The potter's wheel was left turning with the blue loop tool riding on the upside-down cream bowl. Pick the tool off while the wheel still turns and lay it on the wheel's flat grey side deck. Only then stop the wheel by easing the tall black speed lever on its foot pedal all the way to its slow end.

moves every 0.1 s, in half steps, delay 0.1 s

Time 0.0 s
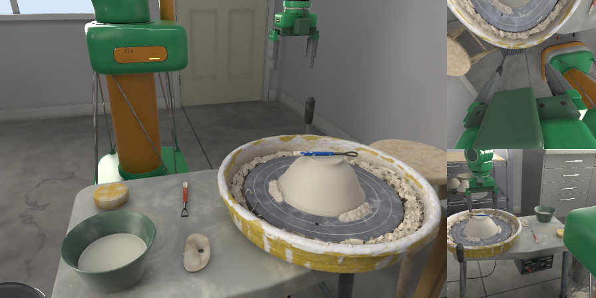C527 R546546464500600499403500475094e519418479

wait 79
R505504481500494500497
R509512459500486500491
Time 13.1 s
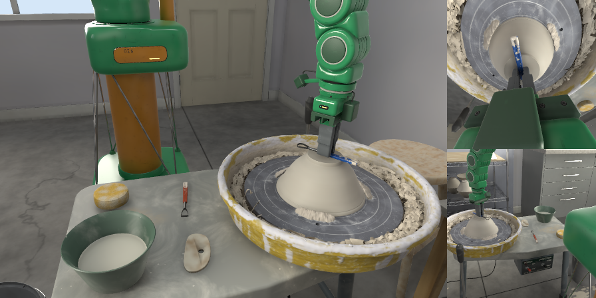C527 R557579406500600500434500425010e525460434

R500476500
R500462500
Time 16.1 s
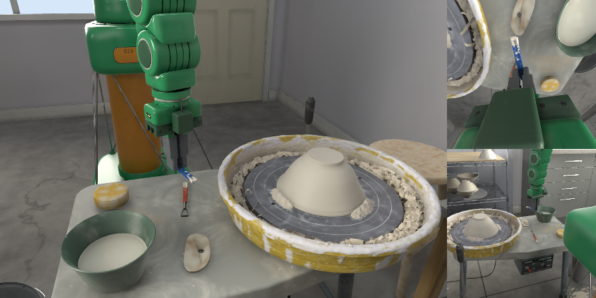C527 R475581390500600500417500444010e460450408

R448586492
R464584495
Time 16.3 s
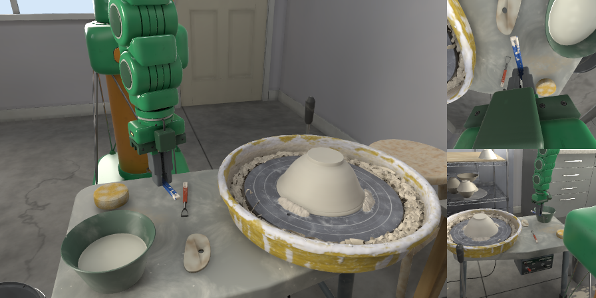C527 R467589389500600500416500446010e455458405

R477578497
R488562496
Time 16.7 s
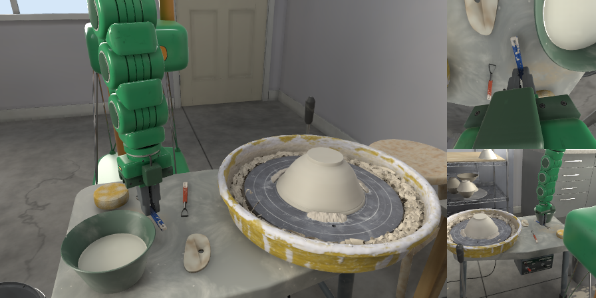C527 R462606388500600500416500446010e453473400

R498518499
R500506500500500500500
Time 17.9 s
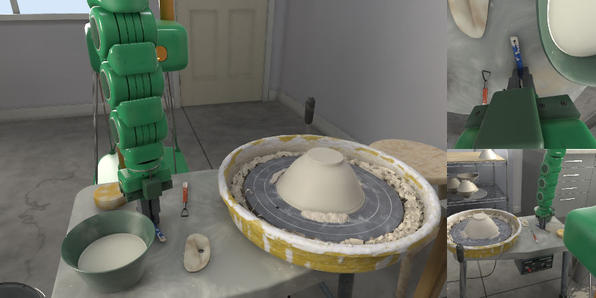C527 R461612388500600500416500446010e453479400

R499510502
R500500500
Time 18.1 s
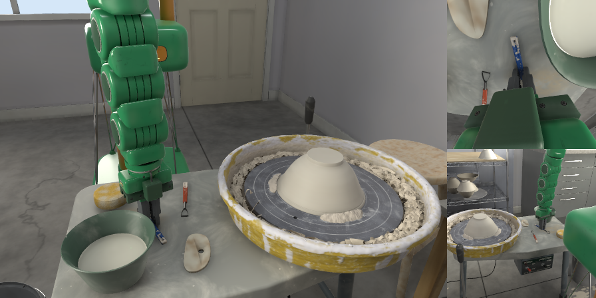C527 R461613388500600500416500446010e453479399

hold
R500500500
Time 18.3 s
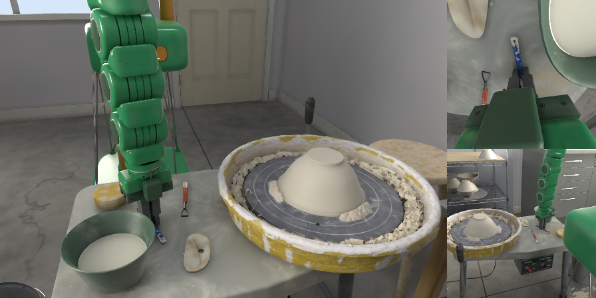C527 R461613388500600500416500446010e453479399

hold
hold
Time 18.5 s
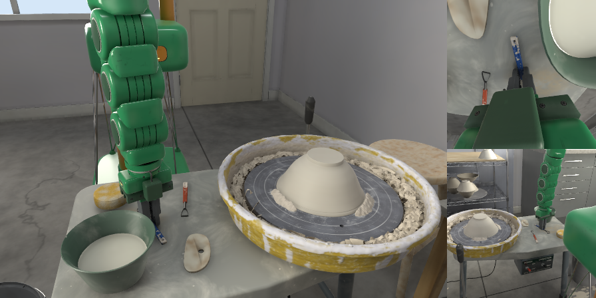C527 R461613388500600500416500446010e453479399

hold
hold
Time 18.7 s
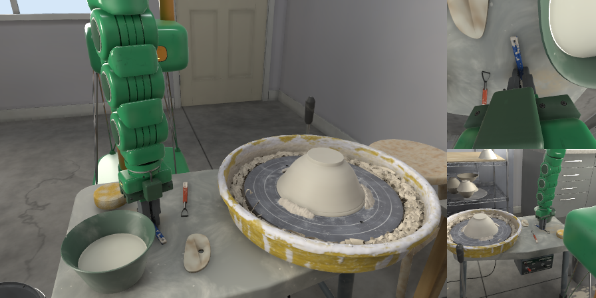C527 R461613388500600500416500446010e453479399

R500500500500500500522
hold
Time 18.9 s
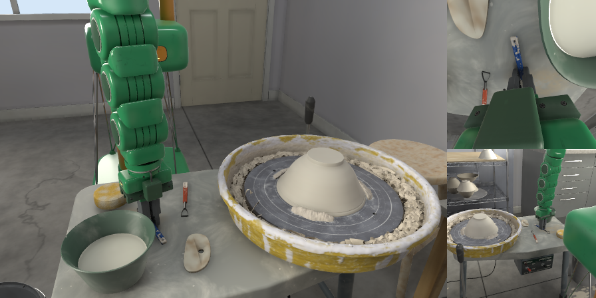C527 R461613388500600500416500446010e453479399

hold
hold
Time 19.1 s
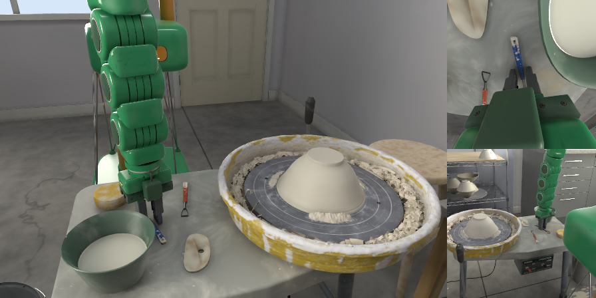C527 R461613388500600500416500446029e453479399

R499492502
R500480503
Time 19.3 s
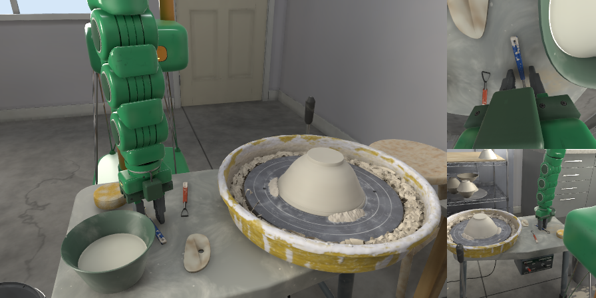C527 R461613388500600500416500446032e453479399

R503464502
R505444504
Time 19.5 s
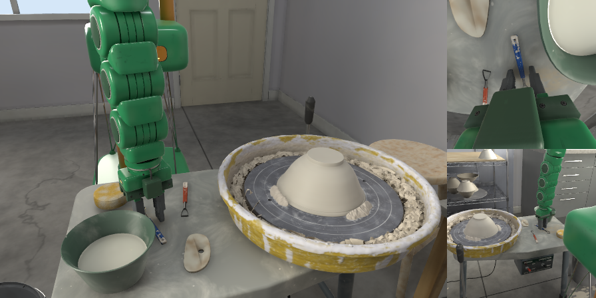C527 R461611388500600500416500446032e453478400

R511424509
R519410517500502500500
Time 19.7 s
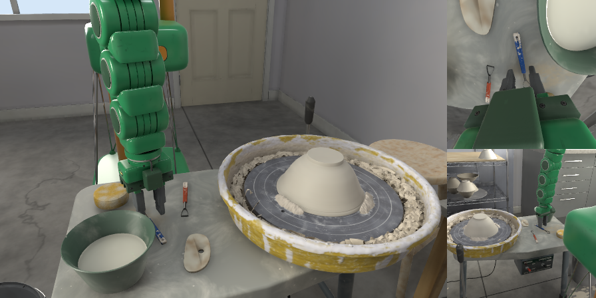C527 R462605389500600500416500446032e453472401

R527406531
R537412544503506500500
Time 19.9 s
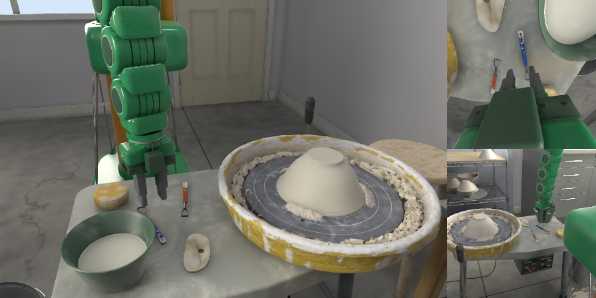C527 R464596390500600499416499446032e455463403

R547424554503508500500
R557440567503508500500
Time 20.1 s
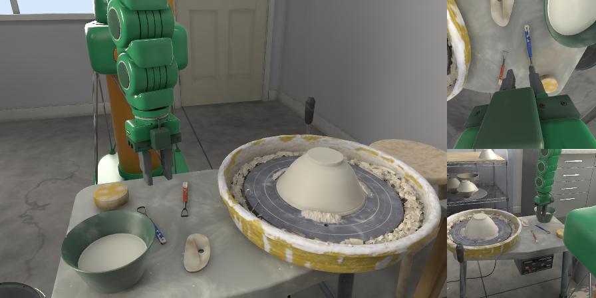C527 R467586395500600499415499448032e458453408

R563460576503506500496
R566474579501508498500
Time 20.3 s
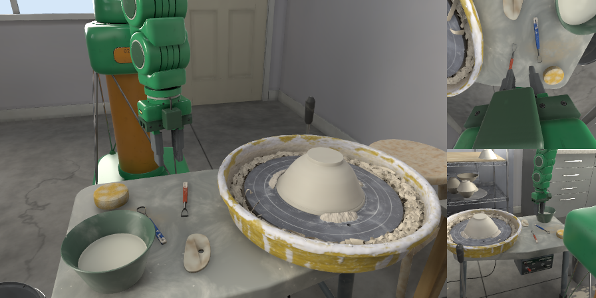C527 R473580402500600499413499451032e463447414

R566486584501508498495
R569494584503508500500
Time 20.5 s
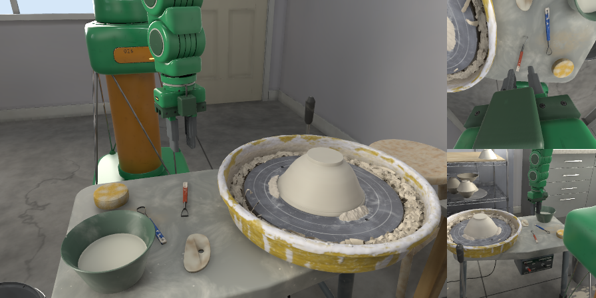C527 R480577410500600499412500453028e471443420

R570498582503508500494
R571500585501508498500
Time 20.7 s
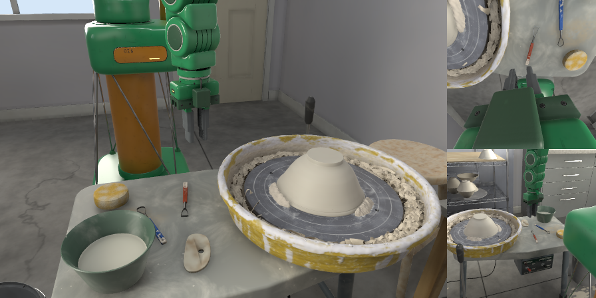C527 R487576419500600499410499456023e480442427

R570500587501506498495
R571500585501506498500
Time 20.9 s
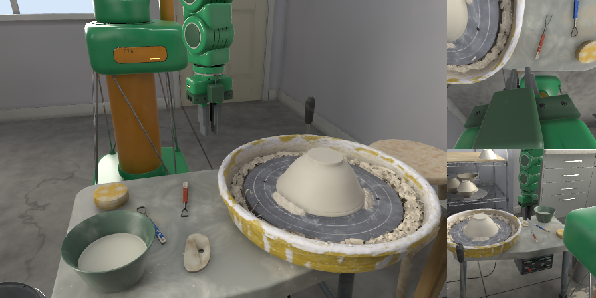C527 R494576428500600499409500458017e488442434

R572498583501508498496
R569498584501508498500
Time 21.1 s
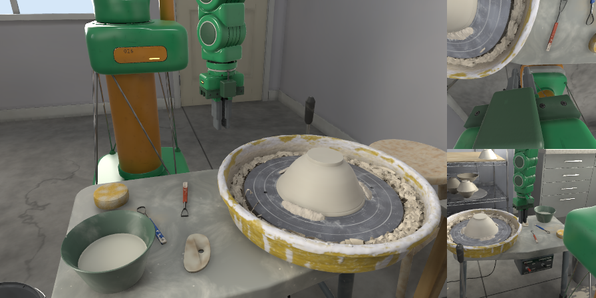C527 R501576437500600499408500460012e497442441

R569500584503508500494
R571500585503508500500
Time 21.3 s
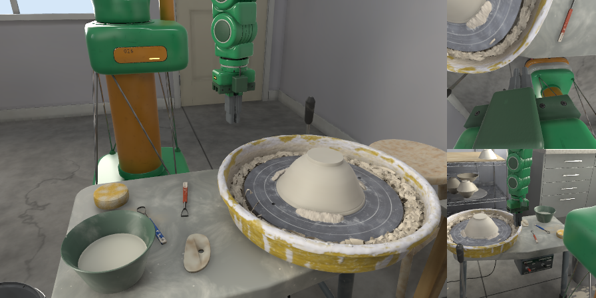C527 R509576446500600499407500463005e504441450

R572502583501508498500
R574504580501508498500
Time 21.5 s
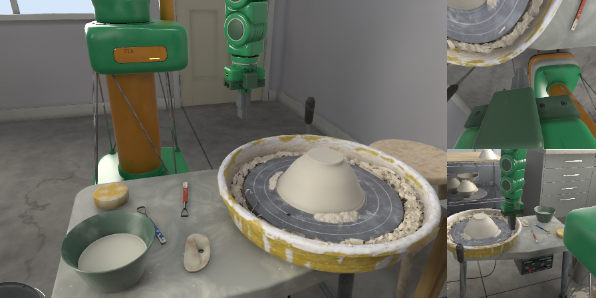C527 R516576455500600500406499466000e512441458

R578506575501508498500
R583508572501506498500
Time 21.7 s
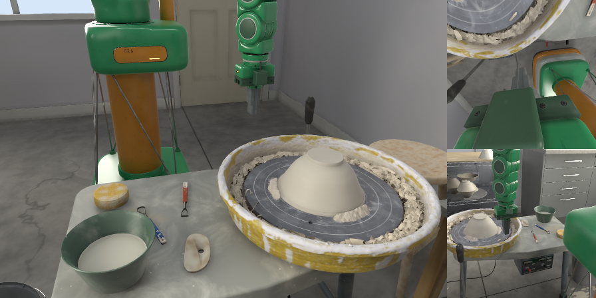C527 R523576463500600500405499469000e518442467

R587512567501506498500
R589518561501508498500
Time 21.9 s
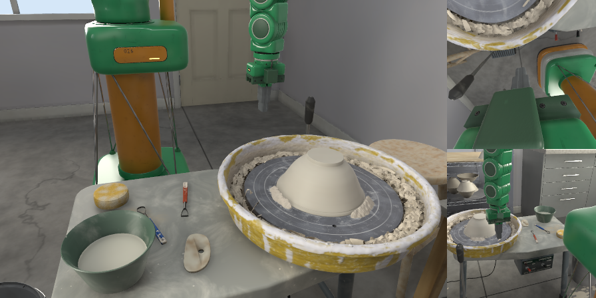C527 R532577471500600499404500471000e525443476

R588520553501506498500
R582522541
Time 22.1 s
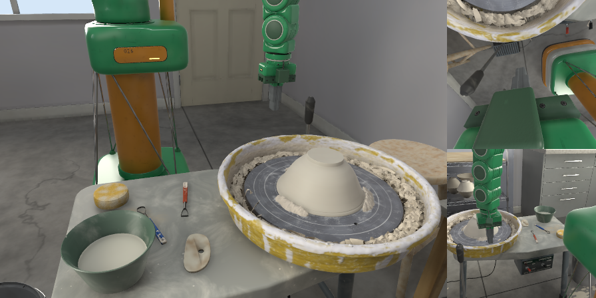C527 R541579477500600499403500474000e532445484

R571520529
R558514520
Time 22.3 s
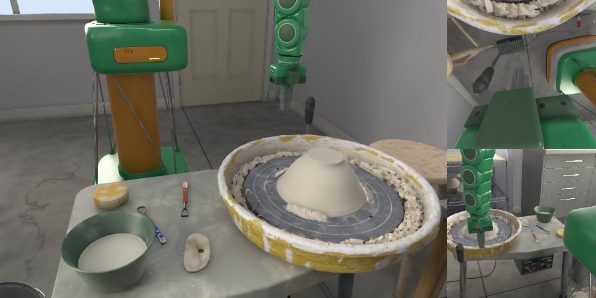C527 R550581482499600499403499475000e537448489

R539512515
R528510509
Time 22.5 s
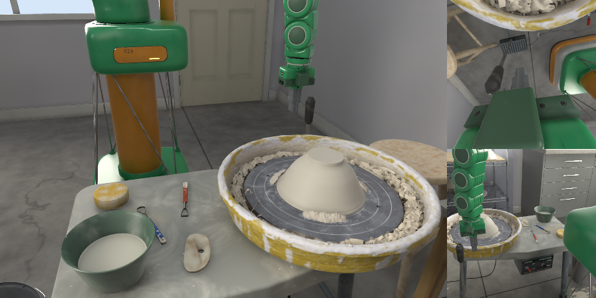C527 R556583484500600500403500475000e541450492

R518506506
hold
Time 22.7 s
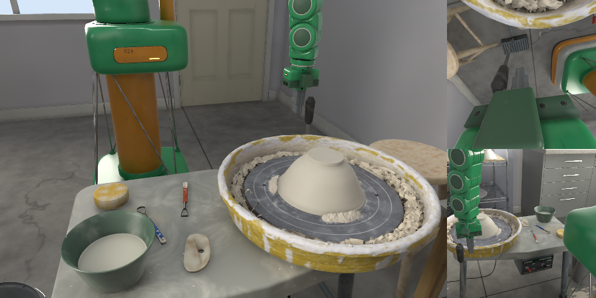C527 R559584485500600500403500475000e542452493

hold
hold
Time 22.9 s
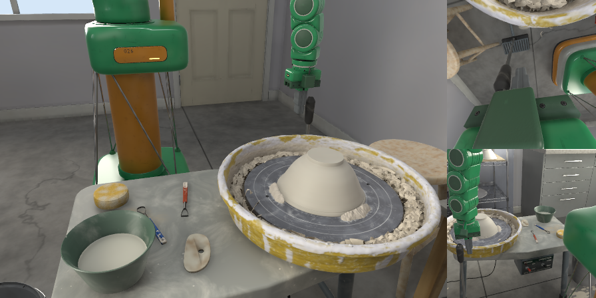C527 R560584486500600500403500475000e543452494

hold
R503500500
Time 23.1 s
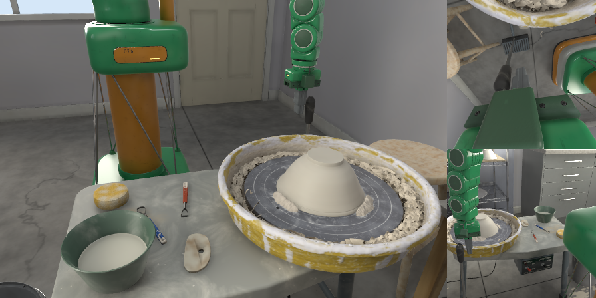C527 R560584486500600500403500475000e543452494

R506500499
R509498502
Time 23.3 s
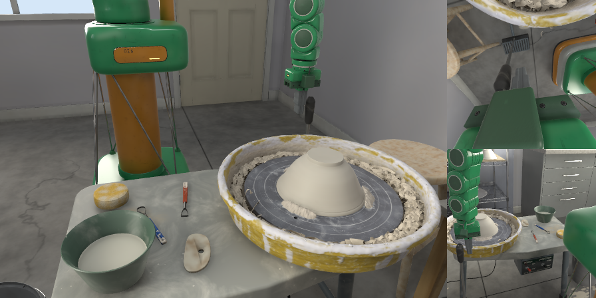C527 R560584486500600500403500475000e543452494

R510498503
R510500503
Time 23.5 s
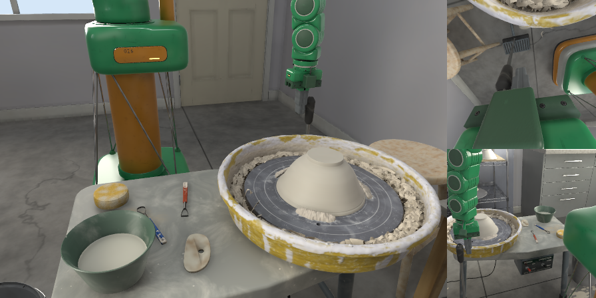C527 R561584486500600500403500475000e543452494

R510500503
R512500504
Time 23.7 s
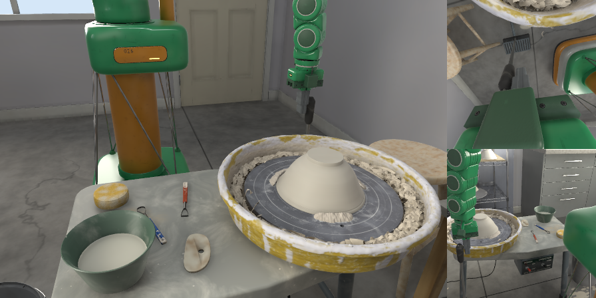C527 R562584486500600500403500475000e543453494

R515500504
R515500504
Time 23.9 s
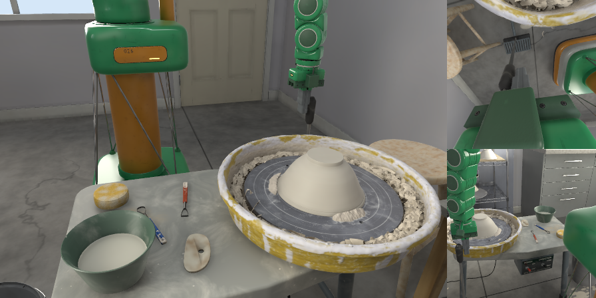C527 R563584486500600500403500475000e544453495

R515500504
R515500504
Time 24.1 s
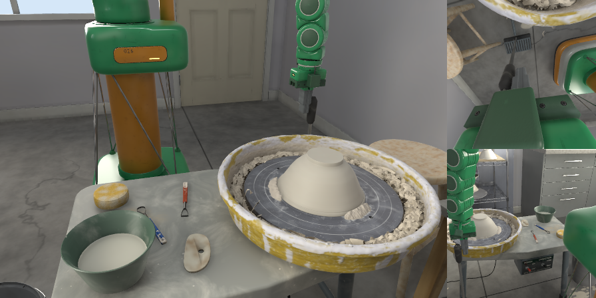C527 R564584487500600500403500475000e544453495

R515500504
R516502505
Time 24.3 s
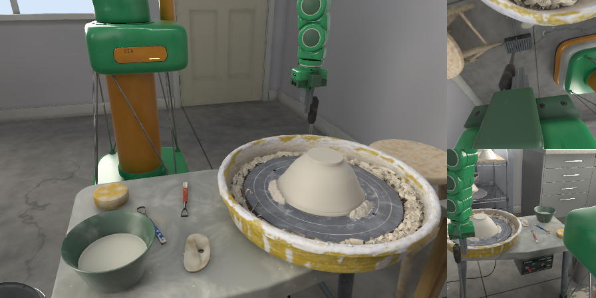C527 R565584487500600500403500475000e545453495

R518502503
R518500503
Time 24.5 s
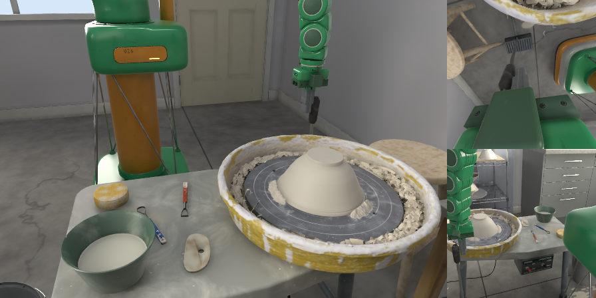C527 R566584487500600500403500475000e545453496

R518500503
R500500500500500500500
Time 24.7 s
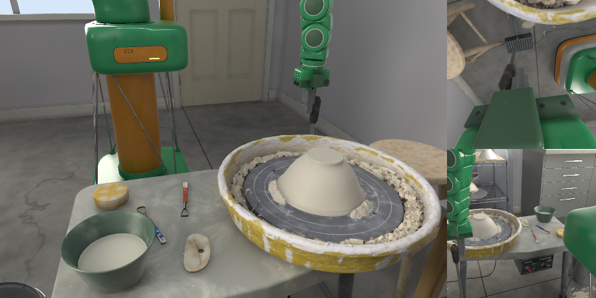C527 R567584488500600500403500475000e546454496

R498500499
hold
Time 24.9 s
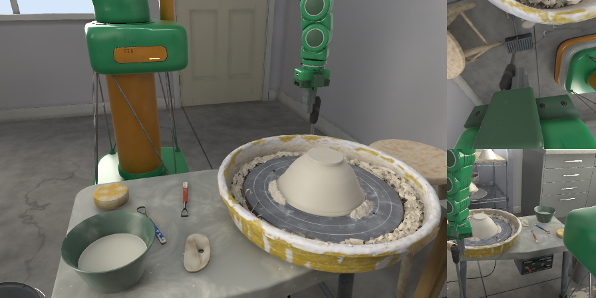C527 R567584488500600500403500475000e546454496

hold
hold
hold
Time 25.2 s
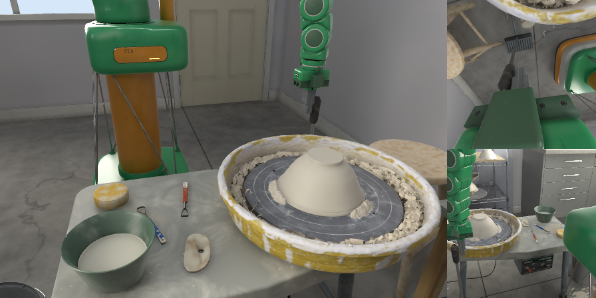C527 R567585487500600500403500475000e546454496

R486490495
R472478491498500499516
R460460489
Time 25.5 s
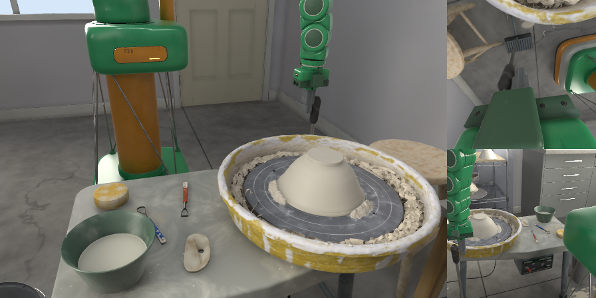C527 R566584487500600500403500475000e545453496

R455444490500500500540
R456428491502502501540
